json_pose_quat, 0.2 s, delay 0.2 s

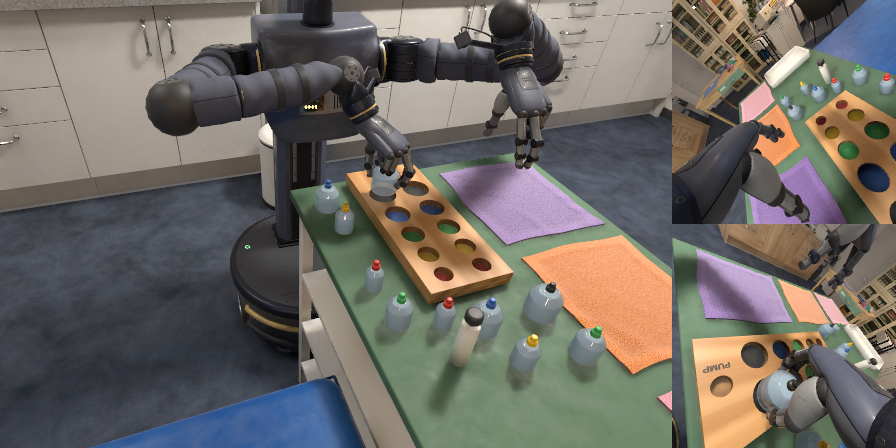R 413 52 75, 0 0 -100, 71 70 0, 49, tips 15 13 124, 24 77 125, 6 77 125, -10 42 56, -22 42 51. L 523 233 189, 0 0 -100, -100 0 0, 96, tips 15 12 123, 23 -106 124, 6 -106 125, -10 -40 66, -21 -39 60. Base. Camera 1148 -319 600, -73 27 -63, 30 95 5
{"right": {"position": [0.413, 0.052, 0.075], "rotation": [0.002, 0.386, 0.923, -0.001], "gripper": 0.049, "thumb": [0.015, 0.013, 0.124], "index": [0.024, 0.077, 0.125], "middle": [0.006, 0.077, 0.125], "ring": [-0.010, 0.042, 0.056], "little": [-0.022, 0.042, 0.051]}, "left": {"position": [0.523, 0.233, 0.189], "rotation": [0.000, 0.707, -0.707, 0.000], "gripper": 0.096, "thumb": [0.015, 0.012, 0.123], "index": [0.023, -0.106, 0.124], "middle": [0.006, -0.106, 0.125], "ring": [-0.010, -0.040, 0.066], "little": [-0.021, -0.039, 0.060]}, "base": [0.000, 0.000, 0.000]}

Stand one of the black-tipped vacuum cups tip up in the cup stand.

{"right": {"position": [0.413, 0.053, 0.071], "gripper": 0.034, "thumb": [0.016, 0.028, 0.122], "index": [0.023, 0.069, 0.124], "middle": [0.006, 0.070, 0.123]}, "left": {"little": [-0.021, -0.039, 0.059]}}
